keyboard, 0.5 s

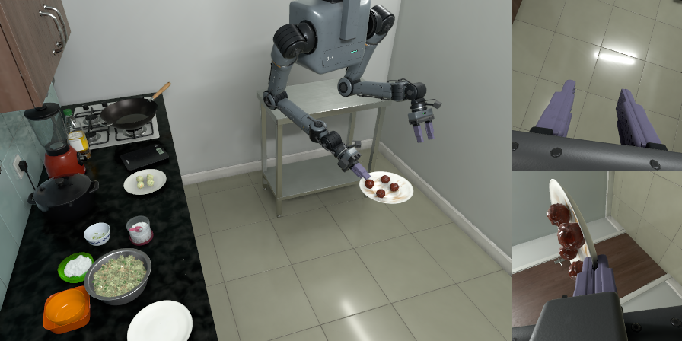R 413 918 1208, 59 41 -69, -27 91 32, 4. L 712 862 1403, 22 84 -50, -91 0 -40, 49. Base. Camera 1088, -2 58 81, 100 3 0

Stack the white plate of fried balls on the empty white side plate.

R> x4 B 145 -78 -16.0
